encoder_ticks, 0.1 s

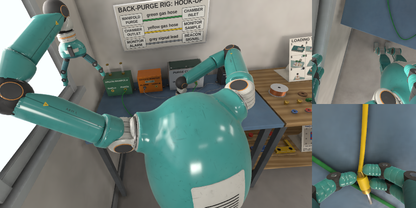R joints 102 57 -96 127 82 -64 -79, 355 -99 1, 2 8 -100, -99 14 -1, 12, tips 0 -19 130, 12 6 131, -12 15 130. L joints 29 135 23 98 -37 112 -58, 280 338 426, 0 0 -100, 0 -100 0, 126, tips 0 75 145, 12 -74 147, -12 -74 147. Torso joints 457. Base. Camera -378 199 723, 77 -16 -62, -29 -95 -10
3214,2694,954,3494,2986,1323,1150,12,0,-19,130,12,6,131,-12,15,130,2374,3580,2311,3164,1631,3322,1388,126,0,75,145,12,-74,147,-12,-74,147,457,0,0,2048

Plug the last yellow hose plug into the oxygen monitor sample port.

3222,2700,961,3499,2998,1317,1147,9,0,-18,130,12,1,130,-12,14,131,2374,3580,2311,3164,1631,3322,1389,126,0,75,145,12,-74,147,-12,-74,147,457,0,0,2048
